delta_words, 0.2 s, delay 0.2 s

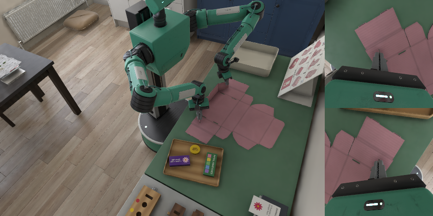R 105 1077 790, 5 97 -24, -100 5 -3, 2. L 310 1073 1056, 24 97 0, 21 -5 -98, 2. Base. Camera 1135, -8 77 63, 99 11 0

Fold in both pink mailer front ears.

R right 34 away 12 tipnear 1 ccw 33 tipleft 1 close 2 L left 3 near 36 tipaway 2 cw 33 tipright 1 close 2 B500500500
